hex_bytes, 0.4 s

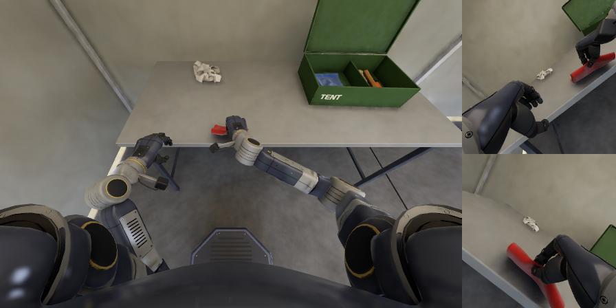R -9 512 453, -15 87 47, -14 -49 86, 1, tips 15 36 125, 20 51 126, 5 51 126, -13 47 121, -28 49 109. L -231 462 314, 8 87 49, -12 50 -86, 36, tips 15 -21 124, 21 -72 125, 4 -72 125, -13 -72 122, -28 -75 109. Base. Head 0 57. Camera 583, 0 84 54, 100 0 0

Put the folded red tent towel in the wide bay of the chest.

7BE9867829D888B81AFFF800800800800800800800800800800800800800800800800800800800800800A08800800800800800800800800800800800800800800800800800800800800
